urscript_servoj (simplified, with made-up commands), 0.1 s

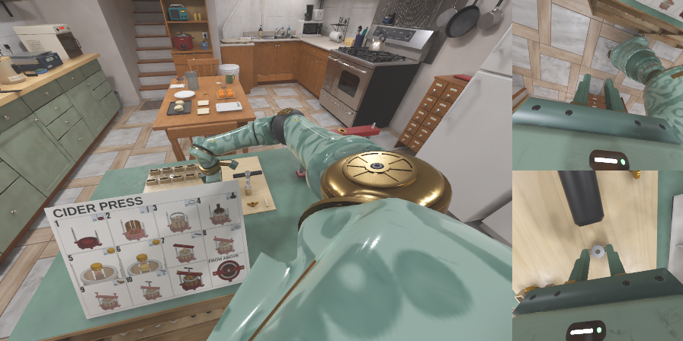R joints 76 53 -96 77 -126 91 -45, 470 -409 34, -13 -10 -99, -69 72 2, 31. L joints 122 59 -96 119 153 -122 61, 376 263 350, -1 0 -100, -66 -75 0, 26. Torso joints 396. Base. Head -58 42. Camera 92 -71 589, 40 -63 -67, -84 -54 0
right: servoj([1.3211, 0.9288, -1.6774, 1.3356, -2.1905, 1.5851, -0.7790])
right: rq_move(183)
left: servoj([2.1243, 1.0365, -1.6812, 2.0800, 2.6652, -2.1301, 1.0690])
left: rq_move(194)
set_torso([0.396])
set_base([0.000, 0.000, 0.0000])
set_head([-1.0037, 0.7355])

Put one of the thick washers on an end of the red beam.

right: servoj([1.3106, 0.9235, -1.6757, 1.3280, -2.1909, 1.5724, -0.7742])
